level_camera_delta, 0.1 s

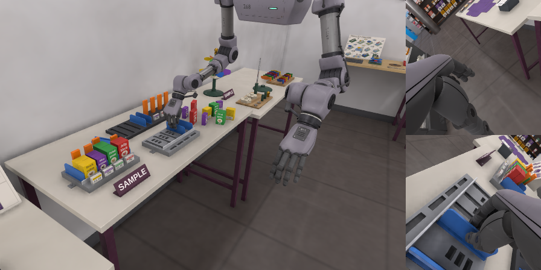R -116 600 1199, 2 100 7, -44 8 -90, 0, tips 15 40 123, 21 54 125, 5 52 126, -12 43 55, -28 39 51. L 259 440 627, 0 100 0, 66 0 75, 96, tips 15 12 123, 26 -105 124, 5 -106 125, -16 -106 122, -40 -102 103. Base. Camera 660, 2 47 88, 100 -4 0

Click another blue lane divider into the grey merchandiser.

R501501498499500498501t504524488i499486494m500486492r500499501l500500500 L500500500 B500500500
